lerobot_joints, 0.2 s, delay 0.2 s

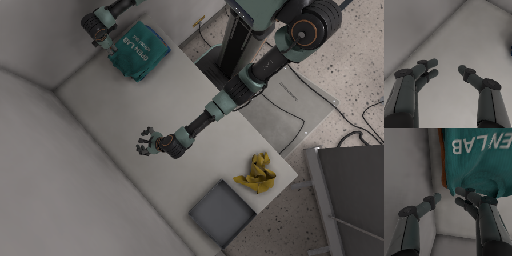R joints 7 13 85 6 -91 -96, 459 -350 135, 1 -12 -99, -8 99 -12, 26, tips 0 -22 145, 12 21 146, -12 21 146. L joints 23 -4 58 32 -60 26, 622 80 154, 37 -52 -77, -81 -58 0, 38, tips 0 28 146, 12 -27 146, -12 -27 147. Torso joints 942. Base. Camera 512 272 1322, -7 -7 -99, -74 67 0
{"right_j1.pos": 6.9, "right_j2.pos": 13.0, "right_j3.pos": 85.5, "right_j4.pos": 6.1, "right_j5.pos": -91.4, "right_j6.pos": -95.8, "right_grip.pos": 20, "right_thumb_x.pos": 0.0, "right_thumb_y.pos": -21.7, "right_thumb_z.pos": 145.4, "right_index_x.pos": 11.5, "right_index_y.pos": 21.1, "right_index_z.pos": 146.3, "right_middle_x.pos": -11.5, "right_middle_y.pos": 20.8, "right_middle_z.pos": 146.4, "left_j1.pos": 23.4, "left_j2.pos": -3.9, "left_j3.pos": 58.5, "left_j4.pos": 32.3, "left_j5.pos": -60.2, "left_j6.pos": 25.6, "left_grip.pos": 30, "left_thumb_x.pos": 0.0, "left_thumb_y.pos": 28.2, "left_thumb_z.pos": 145.8, "left_index_x.pos": 11.5, "left_index_y.pos": -26.8, "left_index_z.pos": 146.4, "left_middle_x.pos": -11.5, "left_middle_y.pos": -26.5, "left_middle_z.pos": 146.6, "t1.pos": 941.6, "forward.pos": 0.0, "left.pos": 0.0, "turn_left.pos": 0.0}

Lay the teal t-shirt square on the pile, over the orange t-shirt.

{"right_j1.pos": 6.9, "right_j2.pos": 13.2, "right_j3.pos": 86.9, "right_j4.pos": 6.3, "right_j5.pos": -93.0, "right_j6.pos": -95.7, "right_grip.pos": 22, "right_thumb_x.pos": 0.0, "right_thumb_y.pos": -26.2, "right_thumb_z.pos": 145.4, "right_index_x.pos": 11.5, "right_index_y.pos": 25.0, "right_index_z.pos": 146.3, "right_middle_x.pos": -11.5, "right_middle_y.pos": 25.4, "right_middle_z.pos": 146.4, "left_j1.pos": 23.4, "left_j2.pos": -3.9, "left_j3.pos": 58.5, "left_j4.pos": 32.3, "left_j5.pos": -60.2, "left_j6.pos": 25.6, "left_grip.pos": 30, "left_thumb_x.pos": 0.0, "left_thumb_y.pos": 28.5, "left_thumb_z.pos": 145.9, "left_index_x.pos": 11.5, "left_index_y.pos": -27.1, "left_index_z.pos": 146.5, "left_middle_x.pos": -11.5, "left_middle_y.pos": -26.8, "left_middle_z.pos": 146.7, "t1.pos": 941.6, "forward.pos": -0.2, "left.pos": -0.1, "turn_left.pos": 0.0}
